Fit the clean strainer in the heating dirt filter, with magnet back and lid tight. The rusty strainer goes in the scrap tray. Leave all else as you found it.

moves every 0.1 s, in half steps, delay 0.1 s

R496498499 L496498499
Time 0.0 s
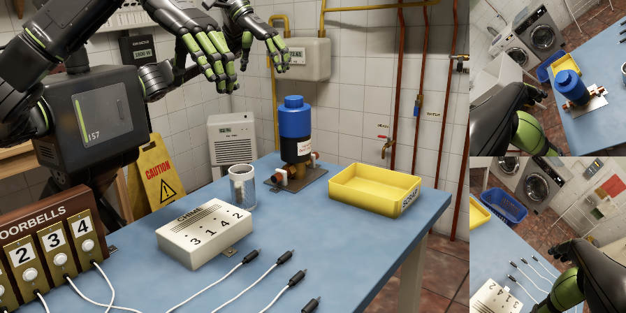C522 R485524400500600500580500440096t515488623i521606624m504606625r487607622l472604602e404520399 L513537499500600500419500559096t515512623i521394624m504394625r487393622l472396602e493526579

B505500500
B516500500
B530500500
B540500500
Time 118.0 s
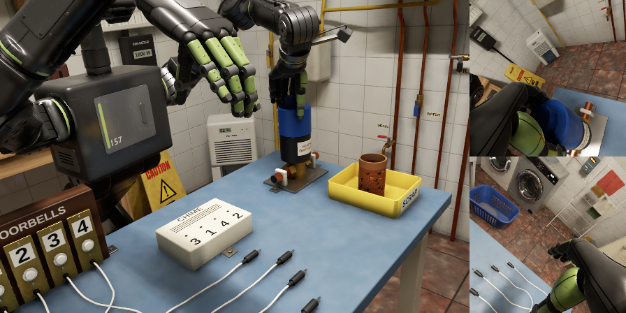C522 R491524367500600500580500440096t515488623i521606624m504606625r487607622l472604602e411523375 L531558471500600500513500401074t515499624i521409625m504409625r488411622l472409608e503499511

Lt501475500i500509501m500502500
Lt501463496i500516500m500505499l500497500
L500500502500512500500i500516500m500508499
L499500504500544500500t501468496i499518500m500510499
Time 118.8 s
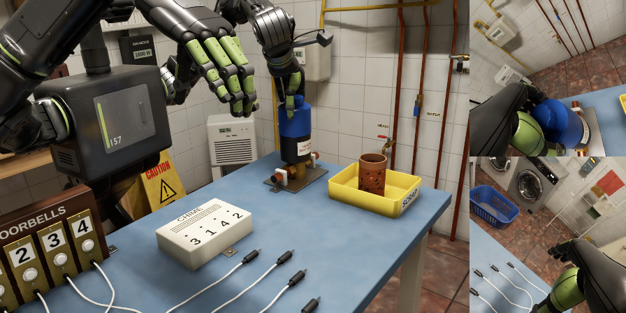C522 R491524367500600500580500440096t515488623i521606624m504606625r487607622l472604602e411523375 L531558470500600500464500407072t515495625i521408626m503408625r487414622l472411609e502495517

L500498502500608500500
L499498504500608500500t501468496r500501500
L499498504500608500500m501509499r500503500e515522601
L499498504500606502500
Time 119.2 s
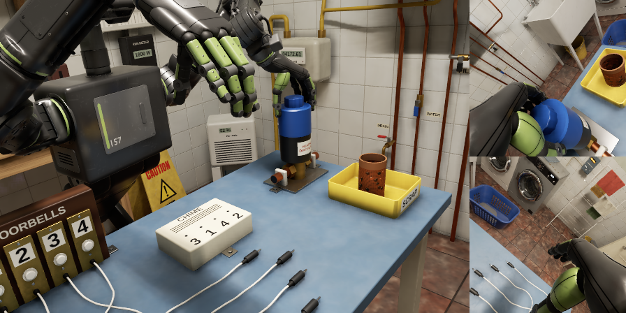C522 R491524367500600500580500440096t515488623i521606624m504606625r487607622l472604602e412523376 L530558470500600500404500471072t516495625i521408626m503408625r487414622l472411609e503495535

L499498504500606502500t500468496r500501500e517552605
L499498504498608502500
L499498504498606500500e511570586
L499498504500602502500
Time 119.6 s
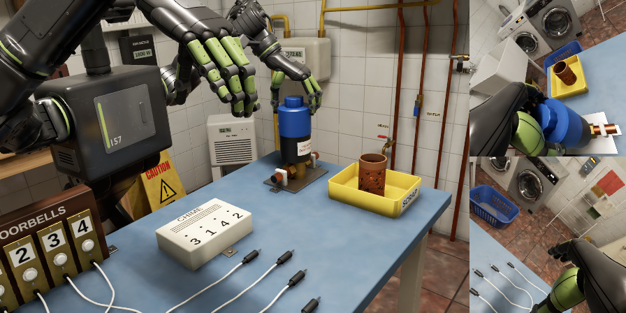C522 R491524367500600500580500440096t515488623i521606624m504606625r487607622l472604602e412523375 L530558470500600501408500540072t516495625i521408626m504408625r487414622l472411609e507506556

L498498502500600502500
L498498502498598502500e523574525
L498496504500594502500e530572502
L498496504500588502500
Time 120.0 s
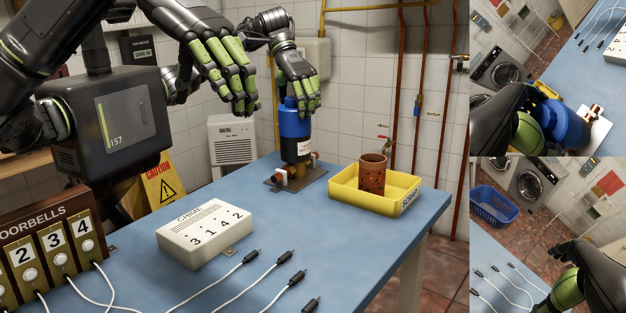C522 R491524367500600500580500440096t515488623i521606624m504606625r487607622l472604602e412523375 L530558471500600500468500595072t515495625i521408626m504408625r487414622l472411609e510521567

L496496501500580502500
L496496501500568500500
L494496501500558500500t498469496m502510500
L494496501500550500500
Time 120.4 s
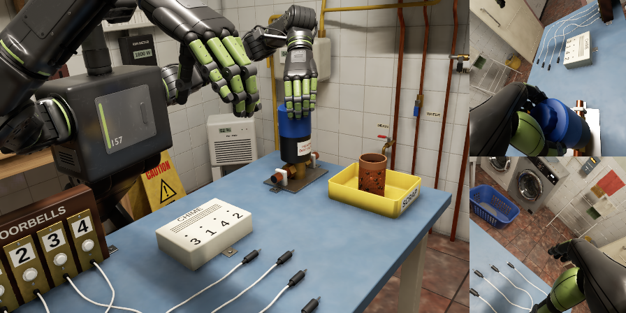C522 R491524367500600500580500440096t515488623i521606624m504606625r487607622l472604602e412523375 L530559471500600499521501598072t519494625i519407625m502408625r487414622l472411609e515528563

L492496503500546500500t491470496i502521500r501500500
L494496503500538498500t487470496
L496496501500530498500t485471495i503520500m503511499r501502500
L498498500502522500500t483471495i503519500r501504500
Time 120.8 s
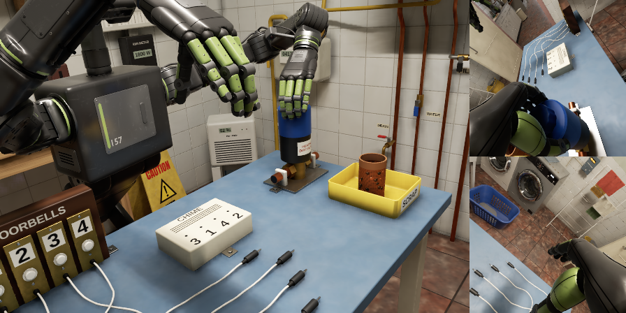C522 R491524367500600500580500440096t515488623i521606624m504606625r487607622l472604602e411523375 L530558471500600499545501589070t525493625i518408625m502408625r487413622l472411609e517530558

Lt480472495
Lt477471495r502502500
L498496502500508498500
Lt484474496i502516500m503509499r502501500
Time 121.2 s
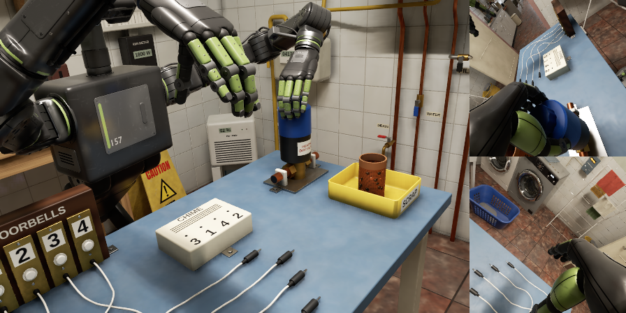C522 R491524367500600500580500440096t515488623i521606624m504606625r487607622l472604602e411523375 L530558471500600500550500587069t526493625i519408625m502408625r487414622l472411609e518530556

L498498502500508498500t494490500i501507501m502504500r501501500
L498496502500506500500t500501500i500499500m500499500r500499500l500499500
L498496502502504500500t499503500i500497500m500497500r500497500l500497499
L498498502502502500500t499505500i500496500m500496500r500495500l500496498
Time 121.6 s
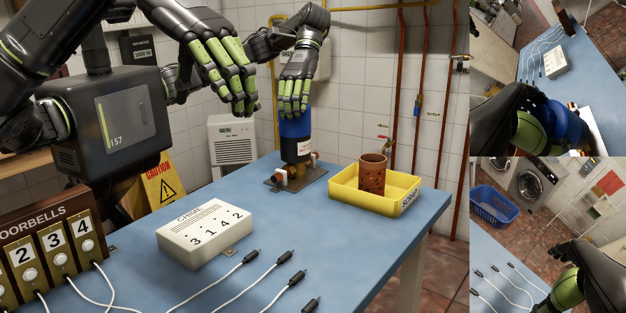C522 R491524367500600500580500440096t515488623i521606624m504606625r487607622l472604602e412523375 L530558471500600499550501586072t528494625i519406625m502407625r487413622l472410609e518530556

L496498501500498500500t495514500i501488499m501487500r500485500l500489495
L498496500500496500500t492514499i501490499m501489500r501487500
L498486500500494500500t491509499i501497500m501496500r501490499
L498472500500490500500t493503499i501502501m501501500l499495497
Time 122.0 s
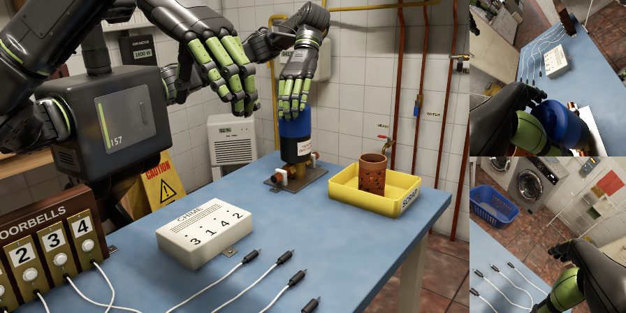C522 R491524367500600500580500440096t515488623i521606624m504606625r487607622l472604602e411523375 L530558471500600500548500588096t521508624i520395624m503395625r487399622l473402606e518530556

L498454502500478498500r500498500e491476507
L496442501500464498500t498500500e486468512
L487434506500444500500e479468526
L478432515500424500500e471466537
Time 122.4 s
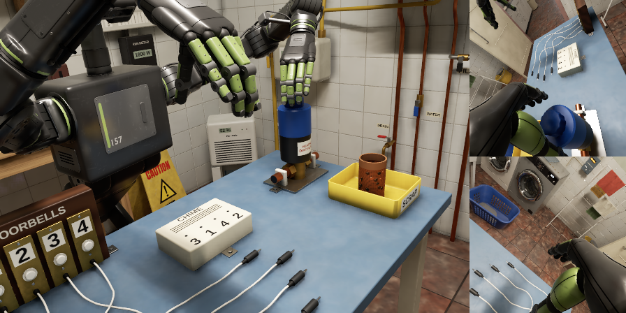C522 R491524367500600500580500440096t515488623i521606624m504606625r487607622l472604602e411523375 L530549472501600500534500594096t516510624i521398625m504396625r487396622l473401605e516525558

L463440525500414500500
L449456534500412500500
L443470539500416500500
L440476541500422500500
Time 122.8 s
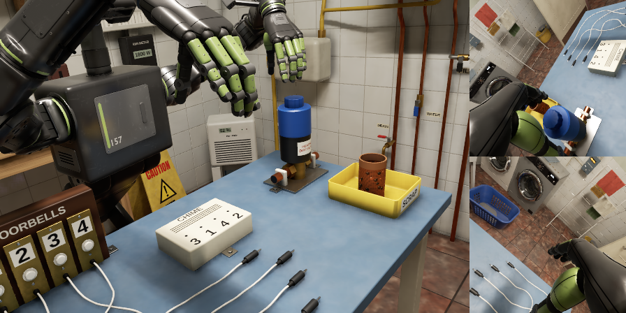C522 R491524367500600500580500440096t515488623i521606624m504606625r487607622l472604602e411523375 L521537478500600500467500594096t515509624i521398625m504396625r487396622l473401605e509519568

L447484536500438500500e474472517
L461490525500460500500
L478494515502480500500
L491496505
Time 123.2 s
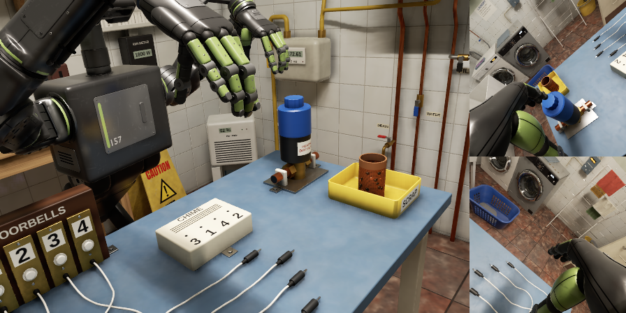C522 R491524367500600500580500440096t515488623i521606624m504606625r487607622l472604602e412523375 L511534484501600499433501574096t515509624i521398625m504396625r487396622l473401605e503514573

L496498499
hold
hold
hold
hold
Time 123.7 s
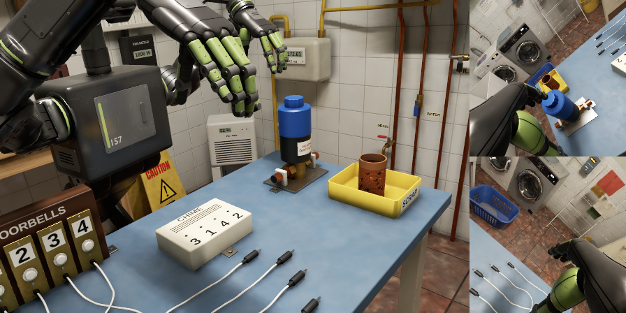C522 R491524367500600500580500440096t515488623i521606624m504606625r487607622l472604602e412523375 L511534485501600500432500573096t515509624i521398625m504396625r487396622l473401605e503514572

L494496499
hold
hold
hold
hold
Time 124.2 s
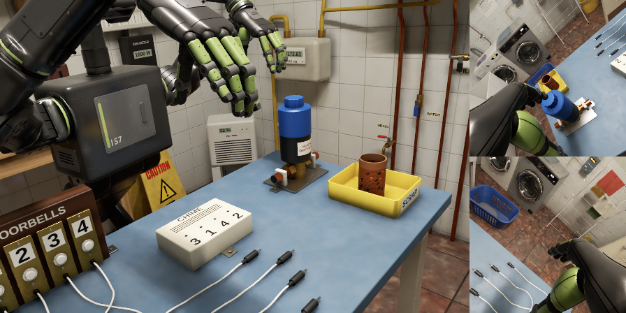C522 R491524367500600500580500440096t515488623i521606624m504606625r487607622l472604602e412523375 L511534484501600500432500574096t515509624i521398625m504396625r487396622l473401605e503513572

hold
hold
hold
hold
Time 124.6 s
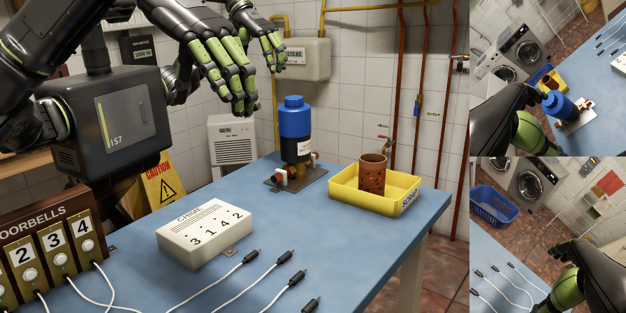C522 R491524367500600500580500440096t515488623i521606624m504606625r487607622l472604602e412523375 L511534484501600500432500574096t515509624i521398625m504396625r487396622l473401605e503513572

hold
hold
hold
hold
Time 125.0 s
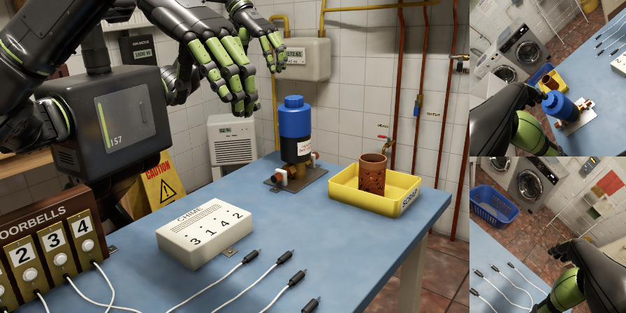C522 R491524367500600500580500440096t515488623i521606624m504606625r487607622l472604602e412523375 L511534484501600500432500574096t515509624i521398625m504396625r487396622l473401605e503513572

done
